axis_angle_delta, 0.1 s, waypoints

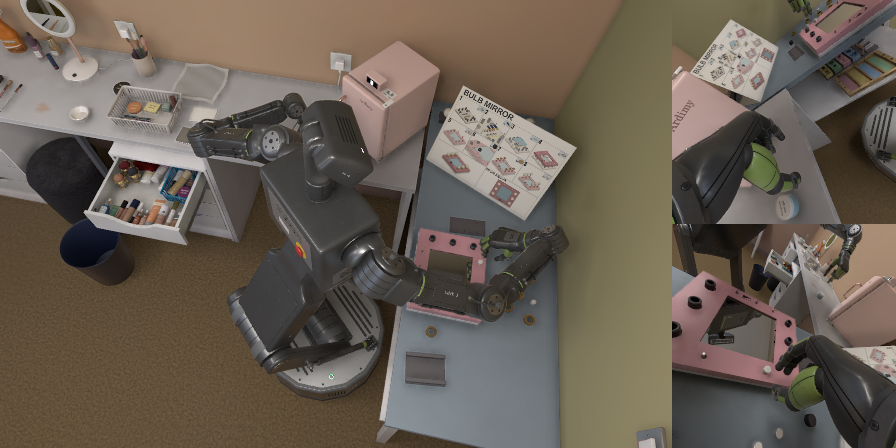R 486 -257 88, -6 4 -100, -45 89 6, 22, tips 15 28 124, 24 64 126, 6 66 125, -10 40 66, -22 39 60. L 255 340 137, -1 0 -100, -78 63 0, 37, tips 15 -12 124, 15 -82 125, 6 -44 74, -9 -41 66, -21 -39 60. Base. Camera -281 -530 1441, 27 41 -87, 84 -55 0

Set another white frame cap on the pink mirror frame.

right position: 1.9 -0.7 -0.6; rotation: -0.03 -0.03 -1.00 20.8; gripper: 2.2; thumb: 0.0 -0.1 0.0; index: 0.0 0.1 0.0; middle: 0.0 0.1 0.0; ring: 0.0 0.0 0.0; little: 0.0 0.0 0.0
left position: 0.0 0.0 0.0; rotation: 0.03 -0.13 0.99 0.2; gripper: 3.7; thumb: 0.1 0.0 0.0; middle: 0.0 0.0 0.0; ring: 0.0 0.0 0.0; little: 0.0 0.0 0.0
base: 0.0 0.0 0.0
